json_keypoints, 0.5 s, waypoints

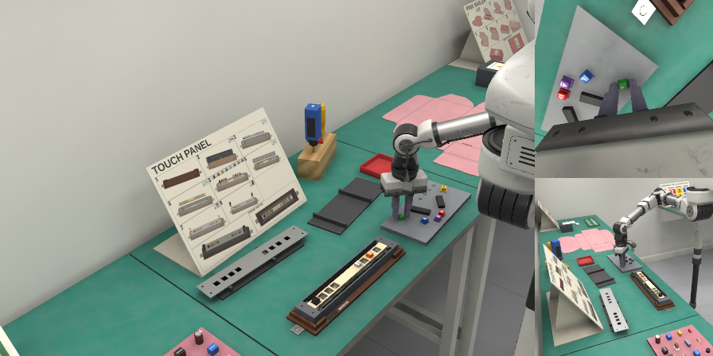R 590 -227 30, 0 1 -100, 64 77 1, 21. Base. Camera -48 893 919, 61 -60 -52, -73 -69 -6
{"arm": {"points": [590.2, -227.4, 150.4, 577.3, -242.3, 30.3, 603.5, -211.0, 30.5]}, "base": [0.0, 0.0, 0.000]}

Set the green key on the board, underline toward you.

{"arm": {"points": [590.1, -227.4, 150.5, 583.9, -234.3, 30.5, 596.7, -219.0, 30.6]}, "base": [-0.2, 0.0, 0.000]}
